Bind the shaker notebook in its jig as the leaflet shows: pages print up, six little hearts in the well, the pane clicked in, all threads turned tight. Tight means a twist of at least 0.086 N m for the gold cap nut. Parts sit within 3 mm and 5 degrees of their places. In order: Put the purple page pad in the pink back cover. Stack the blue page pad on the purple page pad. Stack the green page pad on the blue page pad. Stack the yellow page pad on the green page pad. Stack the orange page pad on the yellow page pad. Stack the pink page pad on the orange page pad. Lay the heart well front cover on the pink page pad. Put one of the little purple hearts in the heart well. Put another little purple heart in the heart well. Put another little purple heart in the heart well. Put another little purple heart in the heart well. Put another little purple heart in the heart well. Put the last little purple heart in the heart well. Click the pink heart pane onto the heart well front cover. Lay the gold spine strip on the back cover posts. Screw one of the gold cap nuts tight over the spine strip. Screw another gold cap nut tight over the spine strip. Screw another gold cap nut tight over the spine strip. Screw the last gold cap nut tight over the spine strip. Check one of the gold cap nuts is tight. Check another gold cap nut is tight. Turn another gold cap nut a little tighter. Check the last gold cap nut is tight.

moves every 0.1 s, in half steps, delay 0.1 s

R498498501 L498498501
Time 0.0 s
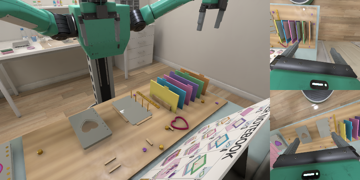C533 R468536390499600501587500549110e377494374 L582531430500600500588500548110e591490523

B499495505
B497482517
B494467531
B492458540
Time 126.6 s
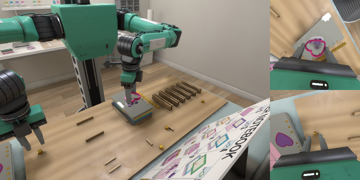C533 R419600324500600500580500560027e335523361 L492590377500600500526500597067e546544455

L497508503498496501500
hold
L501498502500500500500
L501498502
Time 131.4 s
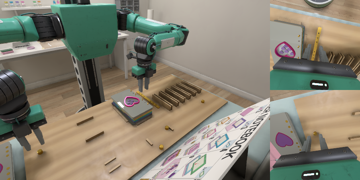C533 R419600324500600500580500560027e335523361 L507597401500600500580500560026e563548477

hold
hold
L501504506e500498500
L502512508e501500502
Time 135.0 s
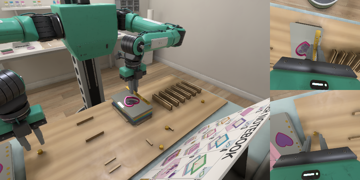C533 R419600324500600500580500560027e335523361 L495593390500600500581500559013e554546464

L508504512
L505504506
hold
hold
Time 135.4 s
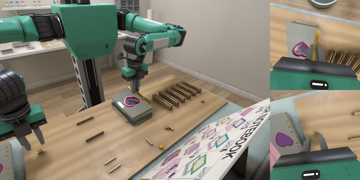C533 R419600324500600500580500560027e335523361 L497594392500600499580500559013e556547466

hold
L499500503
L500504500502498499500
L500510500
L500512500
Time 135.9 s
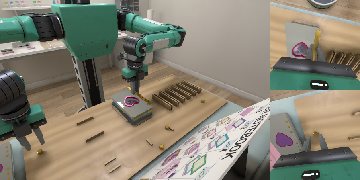C533 R419600324500600500580500560027e335523360 L497595392500600501580500560013e555547466

L500510500
L500506500
L499502503
L498502505
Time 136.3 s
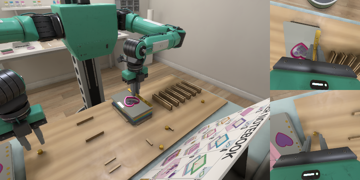C533 R419599325500600500580500560027e335523360 L497597392501600500580499560013e555548465

L500502509500500500500
hold
L503502505
L503500503
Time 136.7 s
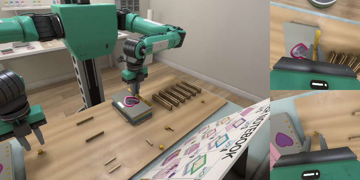C533 R419600324500600500580500560027e335523360 L497597392501600500580499560013e555548466

hold
L499500503
L497500503
L495500504
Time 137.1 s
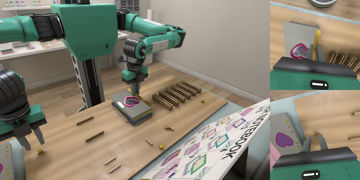C533 R419600324500600500580500560027e335523360 L497597392501600500580499560013e555548466

L497500503501498502500
L500500504501496502500
L502500504500498500500
L502500504500502500500
L499500503500504500500
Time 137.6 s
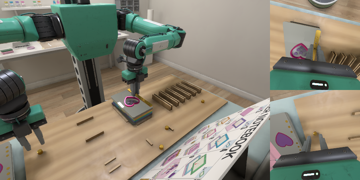C533 R419600324500600500580500560027e335523360 L497597392501600500579500561013e555548466

L499500503500504500500e498494496
hold
L501500502500498500500
hold
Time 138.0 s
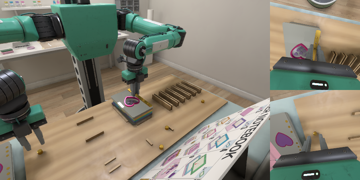C533 R419600324500600500580500560027e335523360 L497598392501600500581499559013e555548466

hold
R501504502499498498500 L499500503498500501510
R501512502 L502498504498500501507
R501520502 L502486504
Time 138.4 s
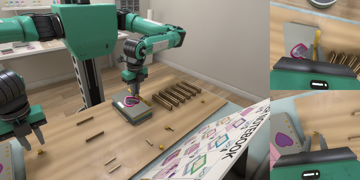C533 R419600324500600500580500560027e335523361 L497598392500600500580500560014e555548466

R503526501 L508472503
R501526502 L529462502
R501520502 L556464503
R501514502 L583476503
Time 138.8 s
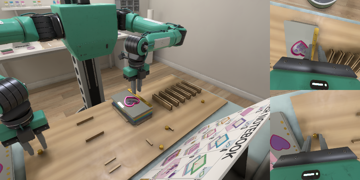C533 R420606324501600500579499561027e336525360 L500593392500600500580500560020e557545467

R501508502 L603492503500500500507
L612504503
R499498503500500500473 L614510504e525494539
Re505496497 L614512504
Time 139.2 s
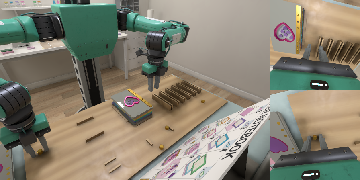C533 R420608324501600500579500561027e337526360 L521590392500600500580500560027e563544476

L612510503500498500500
L612512503
R500498504 L614514503
R503486505 L614512503
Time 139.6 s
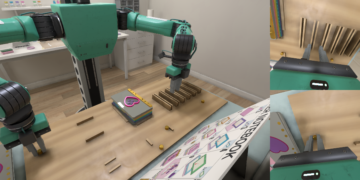C533 R420608324501600500579499561013e337525360 L546593392499600500580500560027e567543484

R510474511498498501500 L610512504
R526468528498492501500 L601512504
R543466546500486500500 L588514504
R561470564500480500500e540482486 L559514504
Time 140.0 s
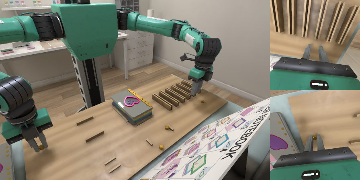C533 R422604327500600499578500563013e337524359 L570596392499600500580501561027e568544486

R573478576500476500500e553480482 L532510503
R576482579501476502500e563484480 L512504501
R577482581502476499500e572488480 L503498501
R578484583502476499500e573488482
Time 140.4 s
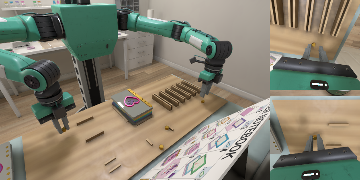C533 R435600340500600499568501573013e347520356 L579599392499600500580501561027e568545486

R576484579500476500500e577482484
R576482579500476500500
R576482579500476500500
R577484581500476500500
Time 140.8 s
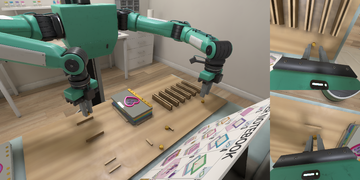C533 R452596358500600500553500585013e364516353 L580599392500600500580500561027e568544486

R577484581500476500500e597486499
R575484582502476499500e595484505
R576482579501476497500
R576484579499476498500
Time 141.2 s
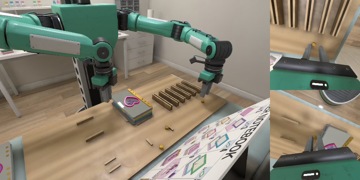C533 R471593378500600500534500594013e385513353 L580599392500600500580500561027e568545486

R574490578500476500500
R566496571500478500500
R556502560500482500500e576502522
R536504539499490498500
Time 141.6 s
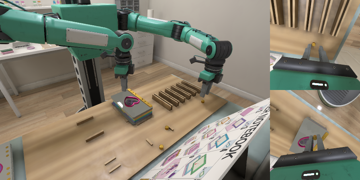C533 R488591395500600500517500599013e406512357 L580599392500600500580500561027e568545486

R516506521501494497500
hold
R498500501500500500500
hold
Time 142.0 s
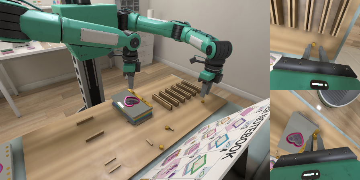C533 R493592401500600500511500599013e412513359 L580599392500600500580500561027e568545486

hold
hold
hold
R497498499
R497498497 L496498500
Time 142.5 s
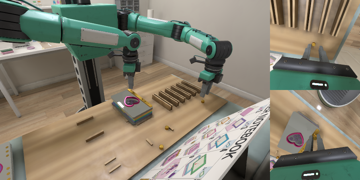C533 R493592401500600500511500599013e413513359 L580599392500600500580500561027e568545486

hold
hold
hold
R497506503
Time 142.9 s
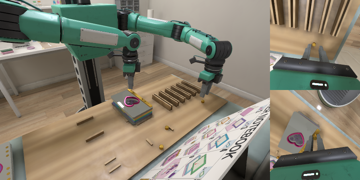C533 R493592400500600500511500599013e412513359 L579599392500600500580500561027e568545486

R495512504
R495514504
R496514502502500499500
R498512501
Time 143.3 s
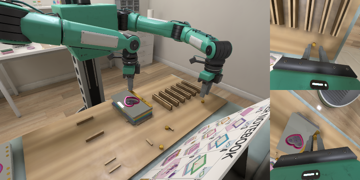C533 R493595401500600500511500599013e413514359 L579599392500600500580500561027e568545486

R498508501
R496508502
hold
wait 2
R496502502501508502500
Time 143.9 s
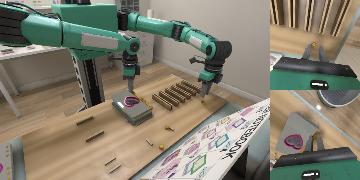C533 R493596401501600501511499599013e413515358 L579599392500600500580500561027e568545486

R496502502501546502500
R496502502500588500500e506490504
R496502502500606500500
R496502502500608500500
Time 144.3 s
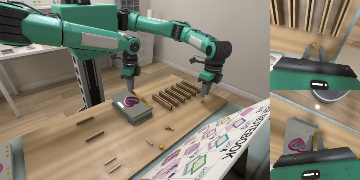C533 R493596401500600500545500590013e413514359 L579599392500600500580500561027e568545486

R496502502500610500500e507490506
R496502502502608499500
R496502502502610499500
R498502501500608500500e507488506
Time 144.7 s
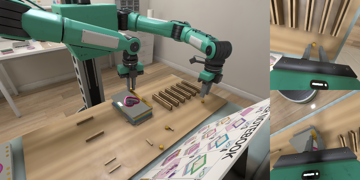C533 R493596401500600500596500527013e414511360 L579599392500600500580500561027e568545486

R499502503500608500500
R499502503500610500500e508484507
R498502501502610499500
R498502501501608497500
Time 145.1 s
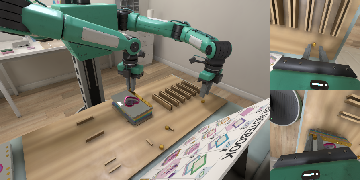C533 R493596401500600500590501456013e415507361 L579599392500600500580500561027e568545486

R498500501499608498500e509482509
R498500501500608500500
R499500503500610500500
R499500503500610500500e510480513
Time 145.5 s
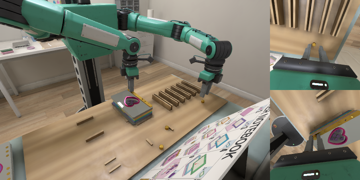C533 R493596401500600501528501404013e416503363 L579599392500600500580500561027e568544486

R498500501500608500500
R498500501500608500500
R498500501500610500500e514476516
R498500501500610500500
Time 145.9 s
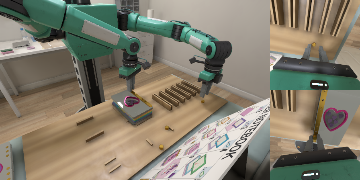C533 R493596401500600501447500415013e417498365 L579599392500600500580500561027e568545486

R498500501500608500500 L498498501
R498500501500608500500
R498500501500610500500e515470524
R498500501500600500500
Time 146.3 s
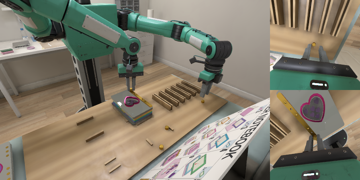C533 R493596401500600501400500493013e419492369 L579599392500600500580500561027e568545486

R498500501500562500500
hold
hold
hold
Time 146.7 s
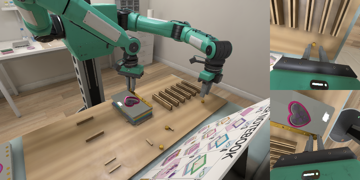C533 R493596401500600501409499540013e421487373 L579599392500600500580500561027e568545486

R498500501500500500510
R498500501500500500509
hold
hold
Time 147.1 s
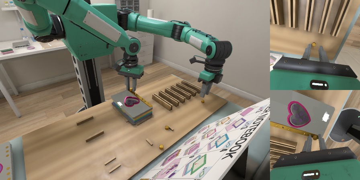C533 R493596401499600501409499541022e421487373 L579599391500600500580500561027e568545486

R496496502499474498500
R496498502499430498500
R497500499500402500500
R500500500498392501500
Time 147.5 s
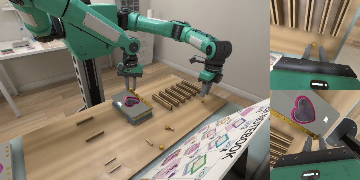C533 R493596401500600501401500517022e420489371 L579599392500600499580500561027e568545486

R498498501498390501500
R496498502500390500500e492530482
R496498502500390500500
R498498501500392500500
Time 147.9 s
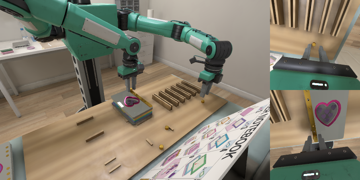C533 R493596401500600500421500438022e418496367 L579599392500600500580500561027e568545486

R498500501500392500500
R498500501500392500500e494526487
R498498501500392500500
R497498499500392500500
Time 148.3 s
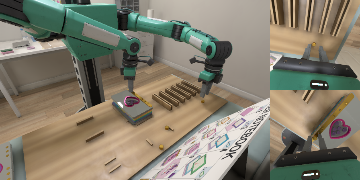C533 R493596401500600501503501400022e416502364 L579599391500600500580500561027e568545486

R497500499500390500500e496522491
R498500501500390500500
R499498503500392500500
R498498501500392500500
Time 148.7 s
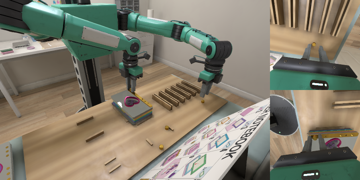C533 R493596401500600501577501436022e415506362 L579599392500600500580500561027e568545486

R496500502500392500500e497518495
R496500500500392500500
R498498501500392500500
R498498501500394500500e500516496
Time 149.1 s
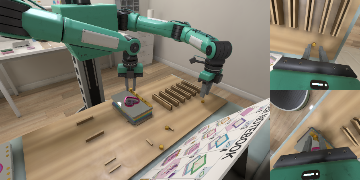C533 R493596401500600501600500504022e414510360 L579599392500600500580500561027e568545486

R498498501500392500500
R498498501500392500500
R498500501500390500500e501516497
R498500501498392501500
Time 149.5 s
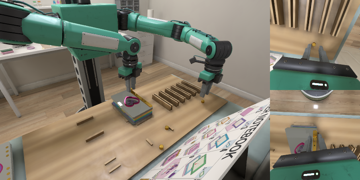C533 R493596401500600501556499583022e413514359 L579599392500600500580500561027e568544486

R498498501498416501500
R498496501500462500500
hold
hold
